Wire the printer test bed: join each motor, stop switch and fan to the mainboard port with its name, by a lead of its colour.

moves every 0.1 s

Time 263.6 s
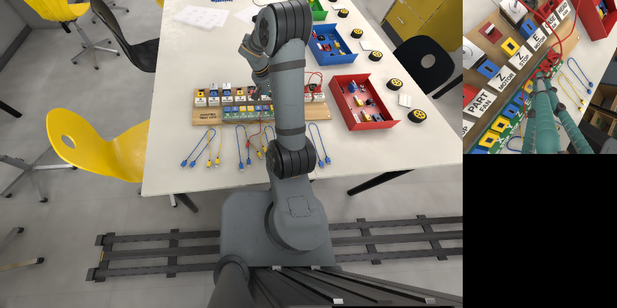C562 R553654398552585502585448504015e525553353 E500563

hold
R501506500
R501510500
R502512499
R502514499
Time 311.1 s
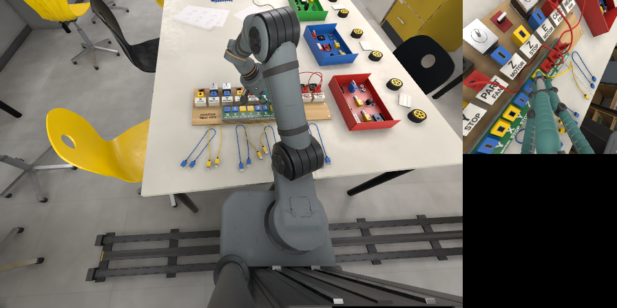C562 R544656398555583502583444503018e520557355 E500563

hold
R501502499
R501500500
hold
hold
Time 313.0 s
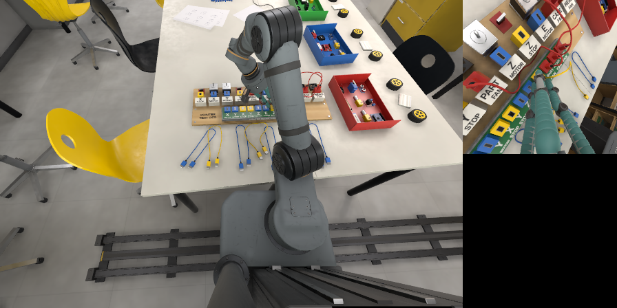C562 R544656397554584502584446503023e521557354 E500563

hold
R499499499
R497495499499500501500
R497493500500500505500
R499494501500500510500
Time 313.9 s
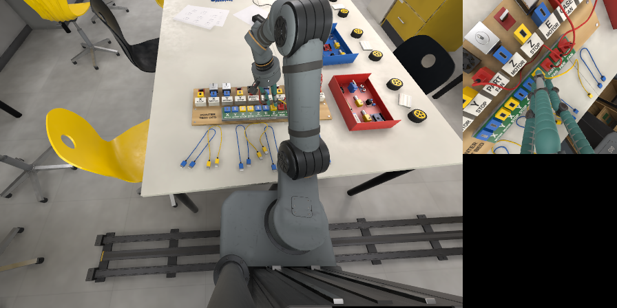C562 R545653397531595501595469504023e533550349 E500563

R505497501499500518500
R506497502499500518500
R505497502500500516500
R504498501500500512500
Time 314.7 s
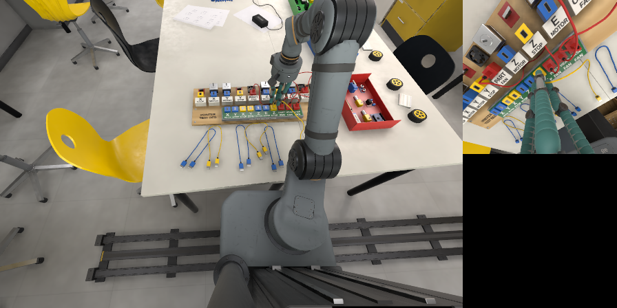C562 R548651397500600500600500504023e549549347 E500563

hold
R500503499500500500485
R499505498499500500500
R499504498
hold
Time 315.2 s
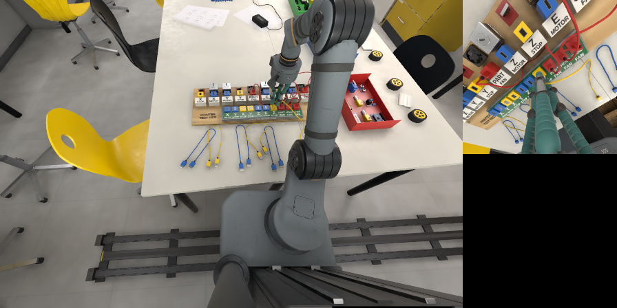C562 R547653397500600499600500504015e549549347 E500563

R500501500
R500501500
hold
hold
R500504500
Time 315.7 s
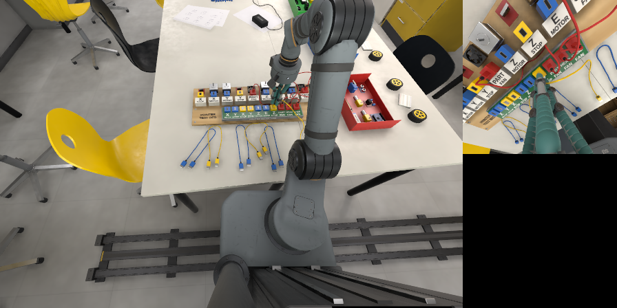C562 R547653397500600499600500504007e549549347 E500563

R500507500
R500509499
R500510500
R500510500
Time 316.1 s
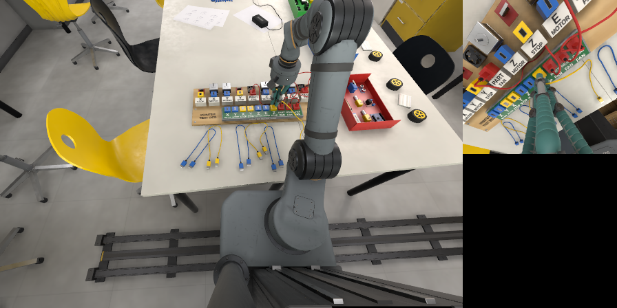C562 R547654397500600500600500504008e549550348 E500563

R500512499
hold
hold
hold
R500511499
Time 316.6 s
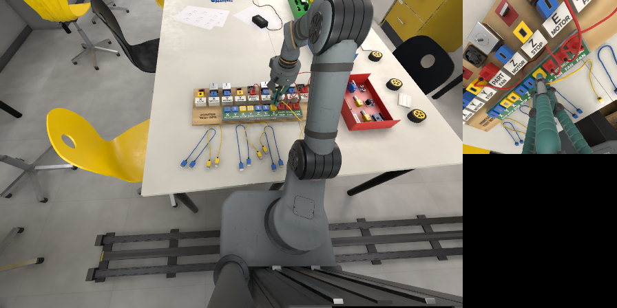C562 R547654398500600500600500504008e549550349 E500563

R500507499
R500502499
hold
R500501499
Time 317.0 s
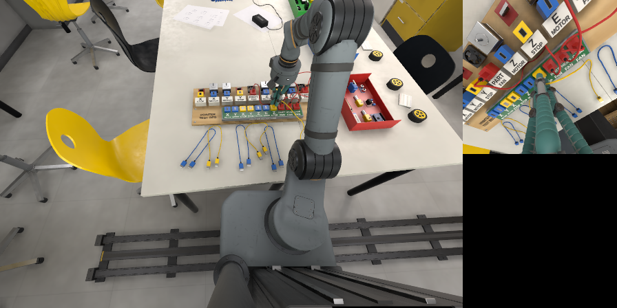C562 R547654397500600499600500504008e549549348 E500563

hold
hold
R500502499500500500505
hold
hold
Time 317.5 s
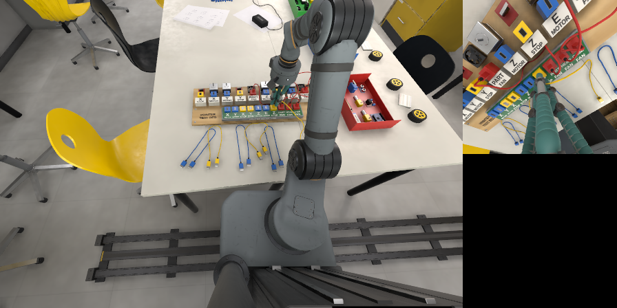C562 R547654397500600500600500504012e549549348 E500563

R500502500
R500499500499500501518
R500495500
R501486501500499501500
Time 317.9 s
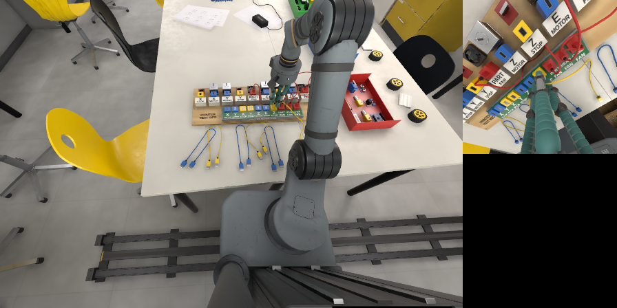C562 R547653397500600499600501504024e549549347 E500563

R501476500500497502500
R502471498500494504500
R504468496499490506500
R507469493498486508500
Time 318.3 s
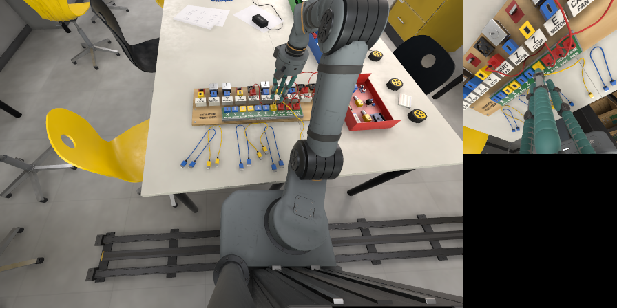C562 R548641396494600499599506513031e552546342 E500563

R509471491498485510500
R511475489497485511500
R514479486496484510500
R516483483496484510500
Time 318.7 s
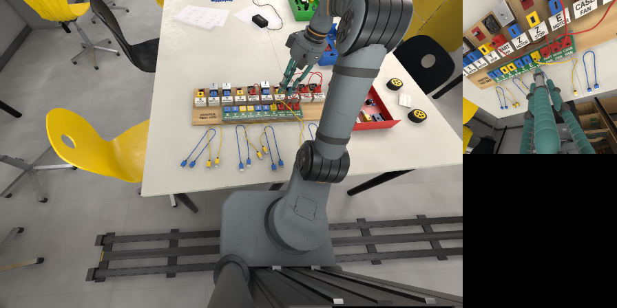C562 R553630391481598492592521534031e560546340 E500563

R517486481495484510500
R519489479495484509500
R520493479494484509500
R521497477493484508500
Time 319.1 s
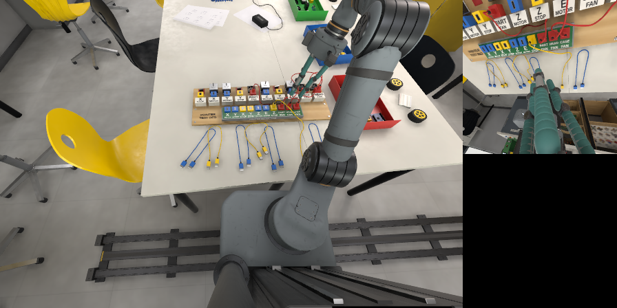C562 R561625382470593480577536553031e569548341 E500563

R522500476493484508500
R522503474492484508500
R522506474492484507500
R522509474492484507500
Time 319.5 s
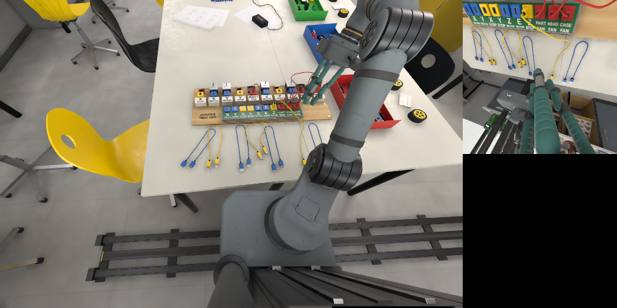C562 R570625372466587463559550564031e577553344 E500563

R521511474491484506500
R521514474491484505500
R520517475491483505500
R519520475490483505500
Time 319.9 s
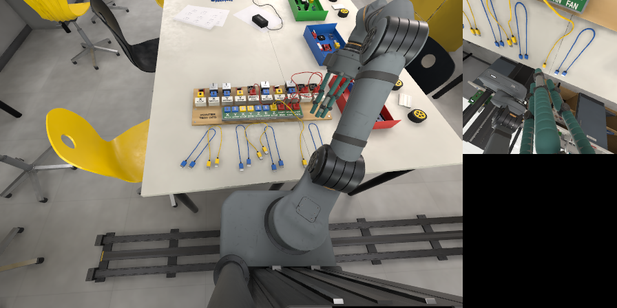C562 R578630362469579447540561568031e582559348 E500563

R518522476490484504500
R516524477490484503500
R515526478490484503500
R513529480490484502500
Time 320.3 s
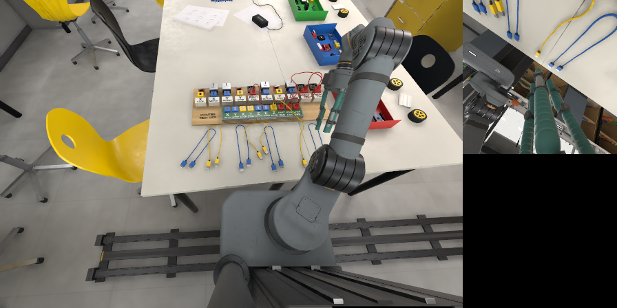C562 R586641350480566428517575564031e583567354 E500563

R511531483491484501500
R507532485491485501500
R505532487491486500500
R504527490493488500500
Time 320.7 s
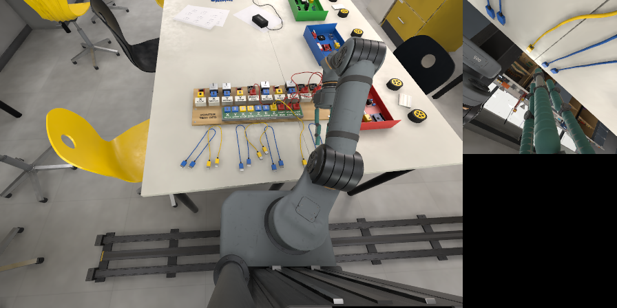C562 R589653344494556417503583555031e580578362 E500563

R502519493495491500500
R501511497498495500500
hold
R500501500
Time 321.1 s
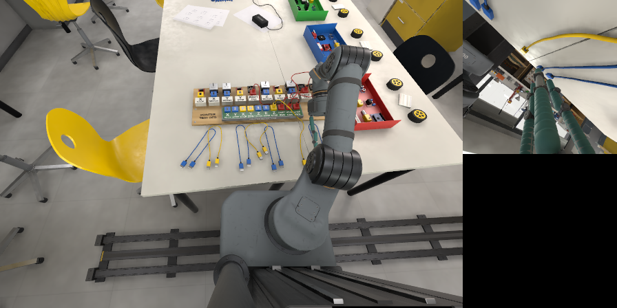C562 R590661342504550413497587550031e577583365 E500563

hold
hold
R500502493500500500488
R500504487
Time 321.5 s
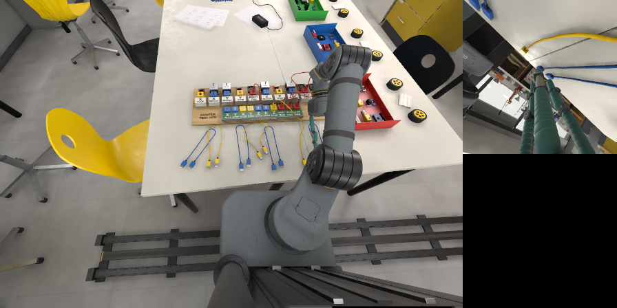C562 R590661340504550413497587550030e578582364 E500563

R499508484
R500511486e505502494
R500511491
R500509496500501500509
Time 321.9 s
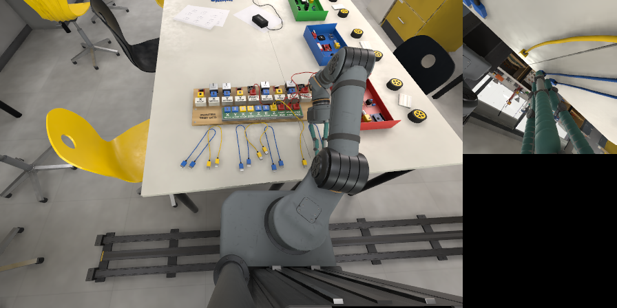C562 R590665335504550413497587550019e579583363 E500563

R499506500
R500502501
hold
R500500499
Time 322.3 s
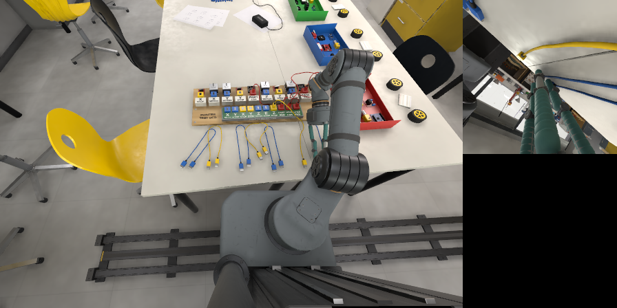C562 R590667335504550413498587550027e579584363 E500563

R500499495
R500499490
R501500491
R501502497500500500473
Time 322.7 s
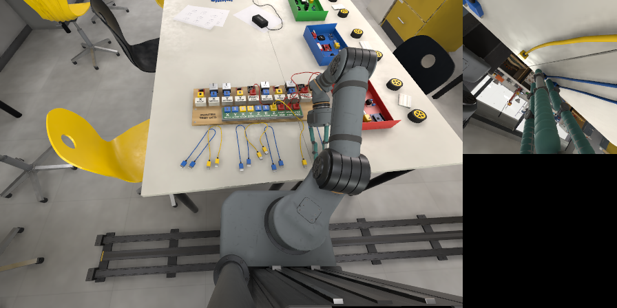C562 R590666332504550413497587550028e580583362 E500563

R500503500
R499504500
R499503500
hold
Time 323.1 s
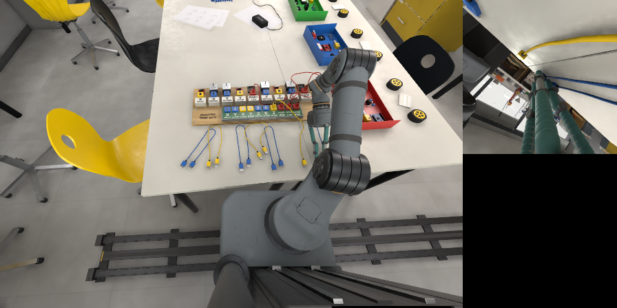C562 R590667332504550413498587550021e580583362 E500563

hold
hold
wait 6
R499499500
R499495500502501500500
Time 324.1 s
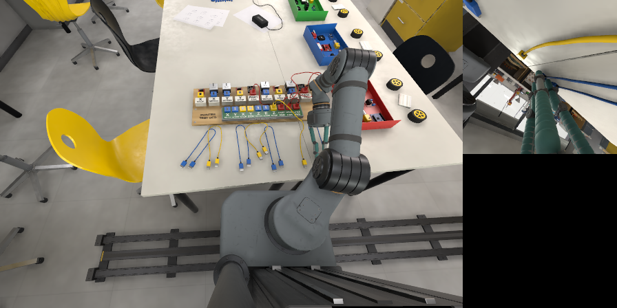C562 R590667332504550413498587550020e580583362 E500563

R500487500503503500500
R500481500506506500500
R500478501509509500500
R499477502511511499500
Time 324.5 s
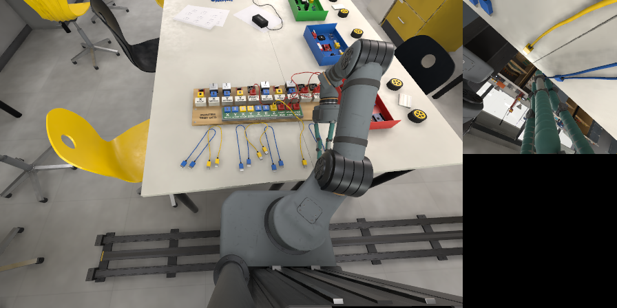C562 R590661332499556417501583556020e583573355 E500563

R496478503512513499500
R494480505512513499500
R492481506512513498500
R490482508512514497500
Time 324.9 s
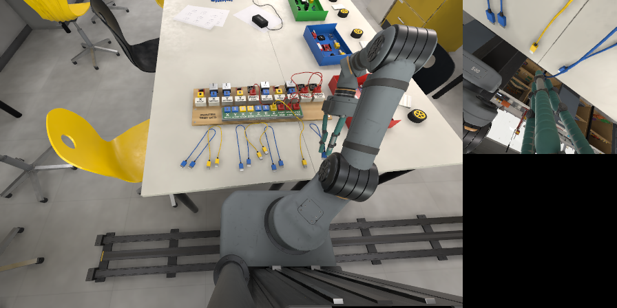C562 R588651334485572432516569570020e585558342 E500563

R488484510512514497500
R486485511512513496500
R484486513512513495500
R482487515512514495500
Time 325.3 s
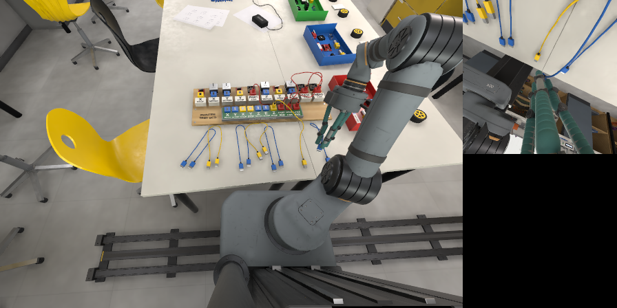C562 R583645338479583448533556576020e583548329 E500563

R481488516512514495500
R480489517511513494500
R479491519511513493500
R478493521510513492500
